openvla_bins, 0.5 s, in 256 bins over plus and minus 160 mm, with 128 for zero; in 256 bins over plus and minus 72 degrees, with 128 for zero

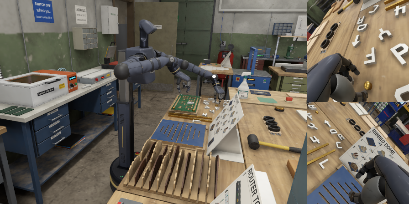R 197 -74 1410, -2 95 32, 100 2 1, 19, tips 15 23 125, 15 71 125, 6 44 74, -10 40 66, -21 39 59. L 575 -7 1938, -1 96 29, -33 -28 90, 25, tips 15 -19 125, 15 -75 126, 6 -44 74, -10 -40 66, -21 -39 59. Base. Camera 653, 2 -95 -32

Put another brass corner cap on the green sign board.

128 128 128 128 128 128 52 128 128 128 128 128 128 128 128 128 128 128 128 128 128 128 126 146 135 128 128 128 31 128 122 128 128 138 128 128 128 128 128 128 128 128 128 128 128 128 128
